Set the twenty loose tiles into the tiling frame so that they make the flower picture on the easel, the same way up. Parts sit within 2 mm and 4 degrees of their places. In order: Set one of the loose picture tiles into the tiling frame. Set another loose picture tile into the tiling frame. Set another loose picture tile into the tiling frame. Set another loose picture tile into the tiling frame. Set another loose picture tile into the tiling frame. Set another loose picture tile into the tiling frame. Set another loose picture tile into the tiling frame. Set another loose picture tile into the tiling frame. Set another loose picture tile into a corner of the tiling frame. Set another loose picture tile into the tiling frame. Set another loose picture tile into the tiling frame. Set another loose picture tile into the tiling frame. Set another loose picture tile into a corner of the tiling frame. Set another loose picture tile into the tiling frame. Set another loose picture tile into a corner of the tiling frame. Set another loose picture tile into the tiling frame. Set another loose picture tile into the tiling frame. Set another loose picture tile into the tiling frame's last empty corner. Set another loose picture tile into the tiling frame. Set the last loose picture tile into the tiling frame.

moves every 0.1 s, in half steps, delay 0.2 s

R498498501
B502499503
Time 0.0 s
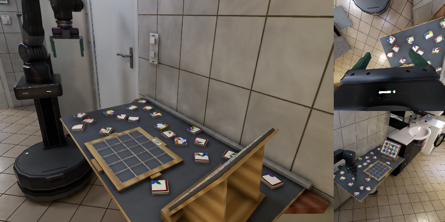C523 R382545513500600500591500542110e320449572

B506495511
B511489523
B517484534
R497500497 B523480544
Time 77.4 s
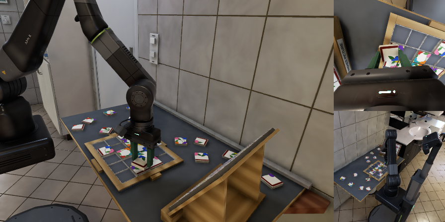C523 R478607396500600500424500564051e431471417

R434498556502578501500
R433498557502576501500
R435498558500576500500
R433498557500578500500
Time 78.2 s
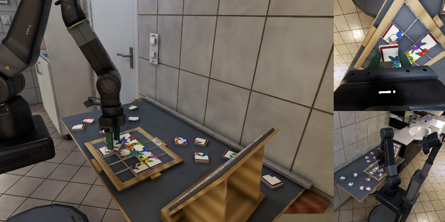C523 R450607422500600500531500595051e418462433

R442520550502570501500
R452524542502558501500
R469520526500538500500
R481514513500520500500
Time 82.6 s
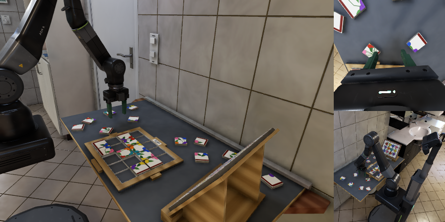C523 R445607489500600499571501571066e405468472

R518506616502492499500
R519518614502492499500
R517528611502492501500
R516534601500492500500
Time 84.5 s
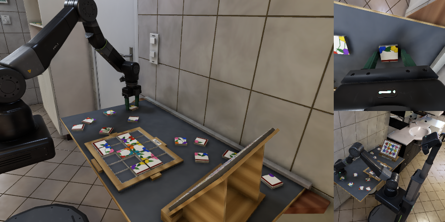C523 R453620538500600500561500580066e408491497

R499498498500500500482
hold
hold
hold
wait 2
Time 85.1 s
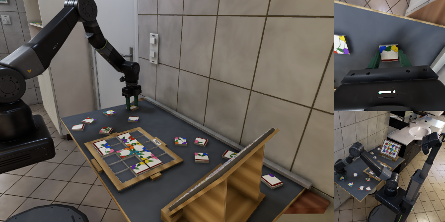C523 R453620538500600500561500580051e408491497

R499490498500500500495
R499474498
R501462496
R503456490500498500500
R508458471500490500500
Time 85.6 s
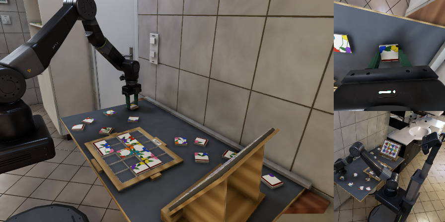C523 R453617538500600500561500580050e407490496

R517462442500478500500
R527472414500470500500
R533482393500462500500
R536490383500458500500
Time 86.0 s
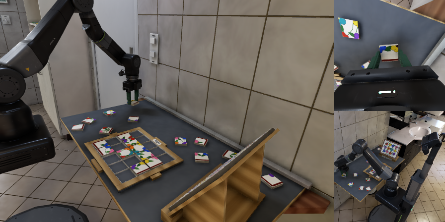C523 R457608526500600500548500588050e408481487

R537496380500456500500
R537498380500456500500
R537498382500456500500
R537498382498456499500
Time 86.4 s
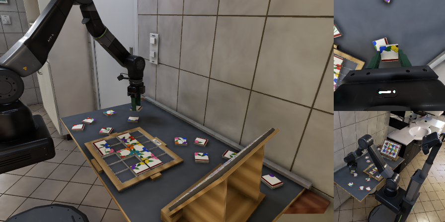C523 R465607500500600501517499599050e415475474

R537498382498456499500
R537498382498456499500
R537498382500456500500
R537504382501456498500
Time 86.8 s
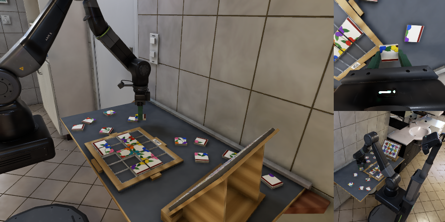C523 R473607474500600500483500599050e422473461

R537512382499456498500
R535518389498458499500
R531522403498462499500
R521524427498472499500
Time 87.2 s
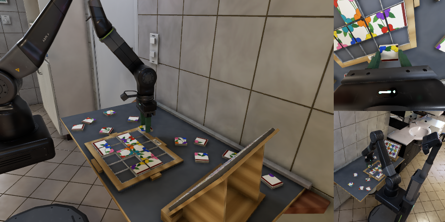C523 R481610448500600501452499588050e430474447

R512518460500484500500
R505510485
R499502496498498499500
hold
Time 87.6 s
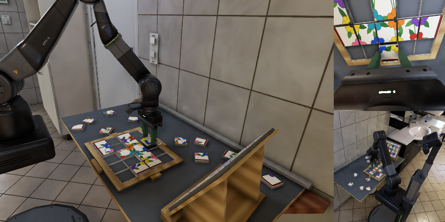C523 R485614437500600501440499580050e435477441

hold
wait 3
R497498503
hold
hold
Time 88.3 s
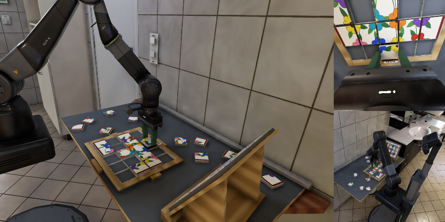C523 R485614437500600500440500580050e435477441

hold
R498508499
R498518501
R499518502
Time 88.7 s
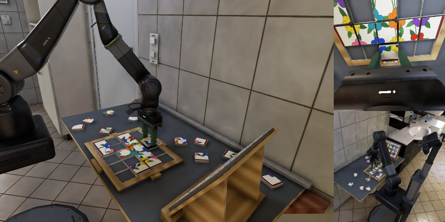C523 R485614437500600500440500580050e436478442

R500512500
R498504499
hold
hold
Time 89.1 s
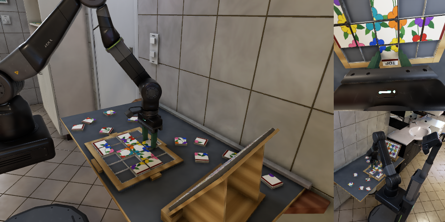C523 R485618437500600500439500580051e438480442

R498500501502500501515
hold
R498500499
hold
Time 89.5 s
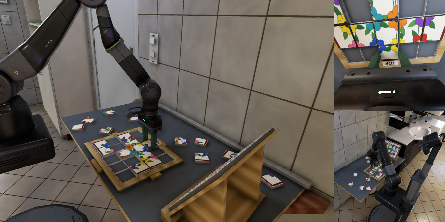C523 R485618438500600500440500580059e438480442

R498496499
R498484499
R497470503
R492464512499504498500
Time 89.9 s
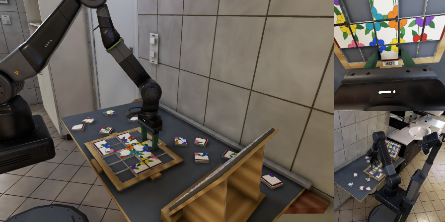C523 R485617437499600500440499580065e437479442

R486464527498510499500
R475466557500518500500
R465472584500526500500
R458482602500532500500
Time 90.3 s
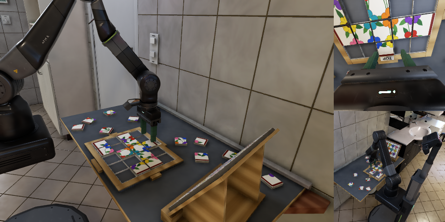C523 R482610444500600500446500584065e431474445

R453492611500536500500
R452498613502536501500
R452506613502536501500
R452518613500536500500
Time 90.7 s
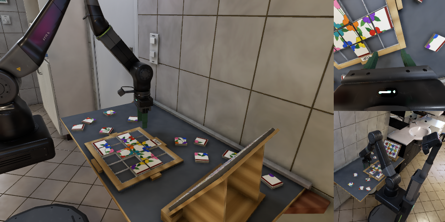C523 R473607468500600500470500595065e422472458

R455528612500536500500
R458534600502534499500
R465534584502528501500
R476528553502518501500
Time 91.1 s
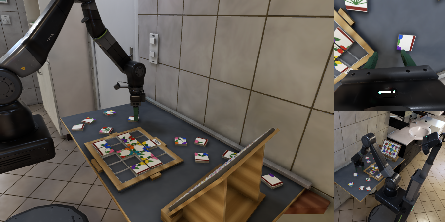C523 R463613493500600499496501600065e417476473

R488520526502508501500
R496516507
R500516500
R501510498
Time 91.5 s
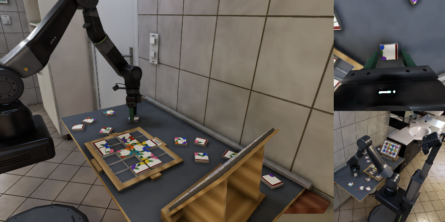C523 R460619501500600500505500600065e416481480

R499502498
hold
hold
hold
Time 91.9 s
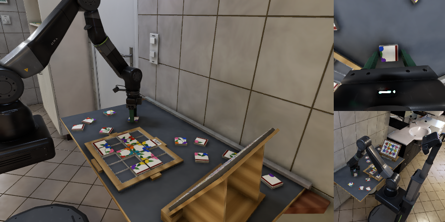C523 R460620501500600500505500600065e417481480

hold
R501500498
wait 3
R499498498500502500482
hold
hold
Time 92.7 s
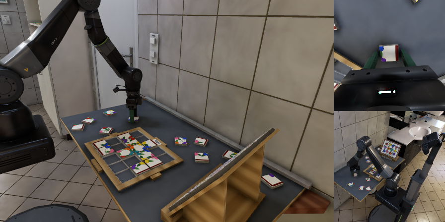C523 R460620500500600500505500600065e417482480

hold
hold
hold
R500490500
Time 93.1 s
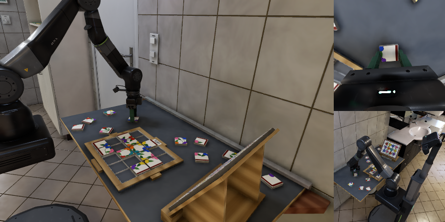C523 R460620500500600500505500600051e417482480

R500476500501500498495
R499464496501498498500
R496458491500496500500
R491458472500490500500
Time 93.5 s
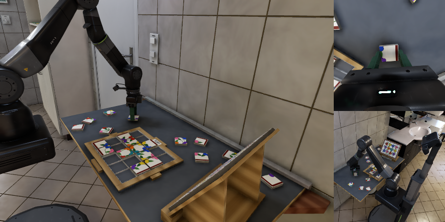C523 R460616500500600500505500600050e415479478

R485464445500482500500
R482472420500474500500
R477482400500466500500
R474490390500462500500
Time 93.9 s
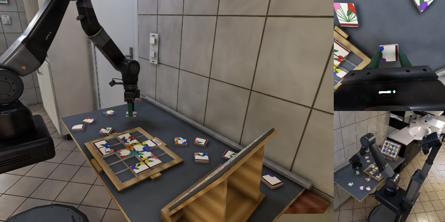C523 R457608489500600500492500600050e412471470

R473496388498462499500
R473504388498462499500
R474512388499462502500
R477518395499464502500
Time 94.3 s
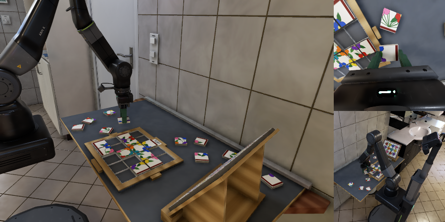C523 R451608465500600501463500593050e412465458

R478524406498468499500
R481522430498476499500
R488518461498486499500
R494510484498492499500
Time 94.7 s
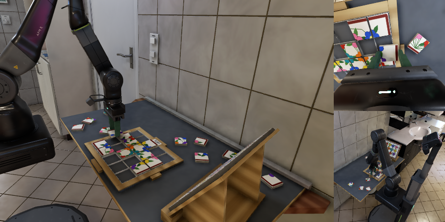C523 R447612445500600500442499582050e418466449

hold
R498500499
hold
hold
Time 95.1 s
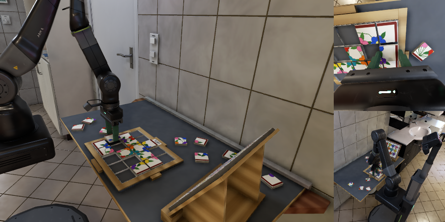C523 R446614443500600500439500579050e420467449

R498508499
R498518499
R500518500
R500510500
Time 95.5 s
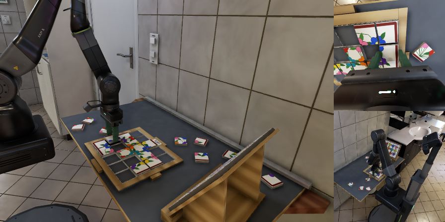C523 R446616442500600500439500579050e422469450

R498504499
hold
hold
R498500499500500500515
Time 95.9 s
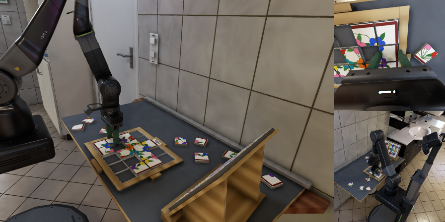C523 R446618443500600500439500580050e424470450

hold
hold
hold
hold
hold
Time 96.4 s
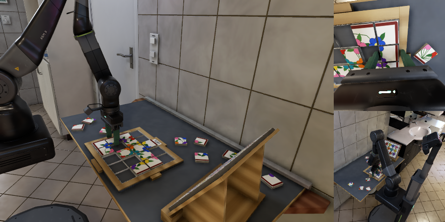C523 R446618443500600500439500579065e424470451

R498496499
R498484499
R498472501
R495466511
R492464527
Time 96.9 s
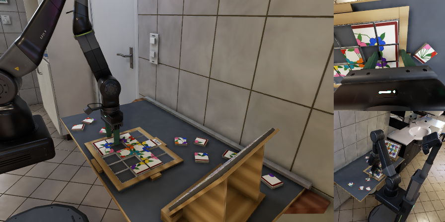C523 R446616443500600500439500579065e421468449

R482466555500498500500
R474474582
R468484601500496500500
R468492609502494501500
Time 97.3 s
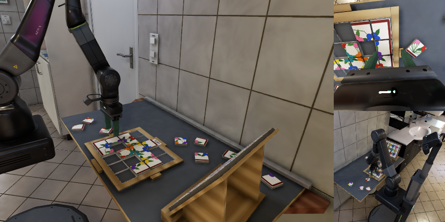C523 R444609452500600500439500579065e411463454

R467496611
R465498611502496501500
R465500613500496500500
R465504611500496500500
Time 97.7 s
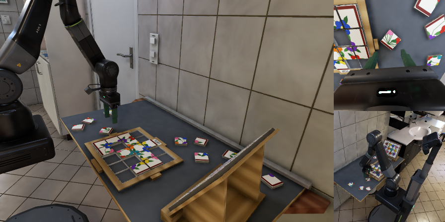C523 R437607476500600500436500577065e402463466

R467512611502496501500
R468520609502496501500
R471526598502496501500
R476528581502496501500
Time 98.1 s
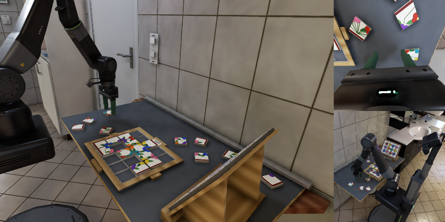C523 R430608498500600499434501575065e396466476

R483522551
R491516524
R496508507
R500502500
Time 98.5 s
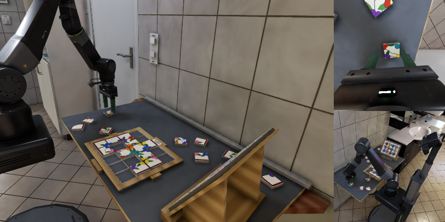C523 R425614517500600499432500574065e393474489

hold
hold
R501508498
R500520500
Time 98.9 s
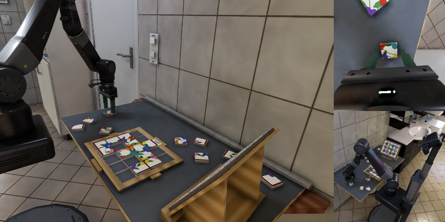C523 R425615517500600500432500574065e393474489

R500520500
R501514498
hold
R499500498
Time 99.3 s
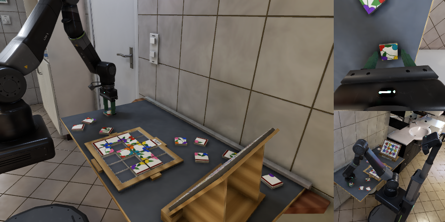C523 R425619517500600500432500574065e394477491

hold
hold
R501500498500500500482
hold
hold
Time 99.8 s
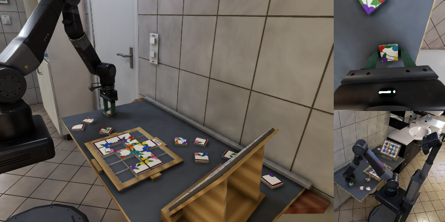C523 R425620517500600500432500574065e394477492

hold
R499496498
R499482498
R501468498500500500495
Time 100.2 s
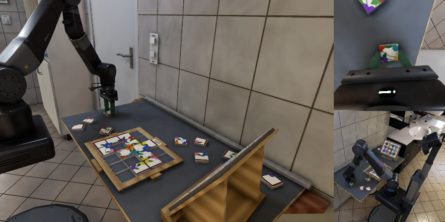C523 R425620517500600500432500574051e394477492

R502460492500502500500
R507458483500506500500
R516462459500518500500
R528468433500530500500
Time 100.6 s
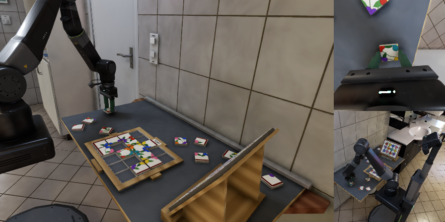C523 R425614517500600500433500574051e393474488

R539478409500540500500
R546488393500546500500
R548494387501548498500
R546498386501550498500
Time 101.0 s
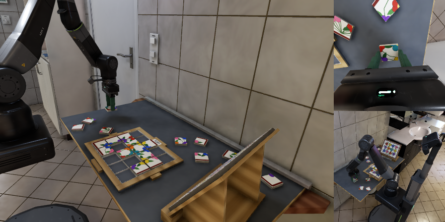C523 R431608503500600500450500587050e396467478

R546498386498550499500
R548498387498550499500
R549498389498548499500
R548500387498548499500
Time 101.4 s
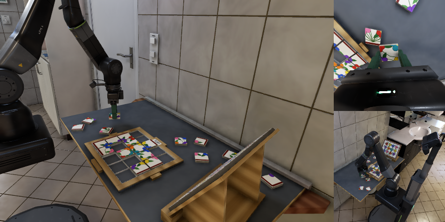C523 R443607475500600500491500600050e407464462

R548500387500550500500
R548498387500550500500
R548498387498550499500
R547500389498550499500
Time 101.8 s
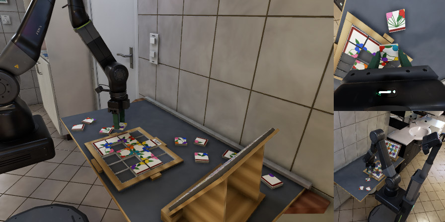C523 R454607451500600501529499596050e417464447

R549506389498550499500
R547512391498548499500
R544520400498544499500
R537524417498536499500
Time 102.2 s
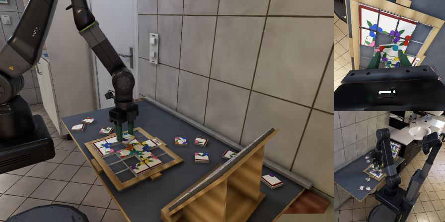C523 R464608426499600501563500578050e425467432

R524520447499524498500
R512514474499512498500
R503506490
hold
